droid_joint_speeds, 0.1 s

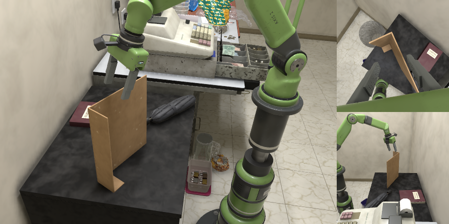R joints -24 35 77 -17 60 -43, 495 221 339, 28 11 -95, 77 -62 15, 70. Camera 273 907 778, 9 -81 -58, -99 -14 5

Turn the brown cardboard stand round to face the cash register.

[0.19, 0.37, -0.76, -0.16, 0.99, -0.87, 0.32]
